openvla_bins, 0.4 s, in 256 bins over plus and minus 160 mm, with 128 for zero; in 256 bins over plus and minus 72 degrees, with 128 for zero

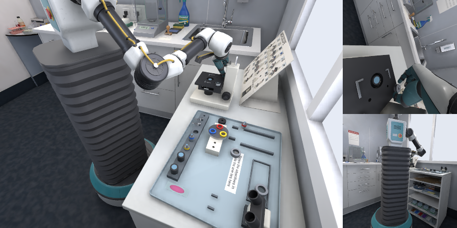R 256 -208 893, 45 65 61, -11 -64 76, 15, tips 15 25 125, 15 68 126, 6 43 74, -10 40 66, -21 39 59. Base. Camera 1382, -3 -76 -65

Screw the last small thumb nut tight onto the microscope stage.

129 129 126 128 128 128 18 128 133 128 128 123 128 128 128 128 128 128 128 128 128 128 128 128 128
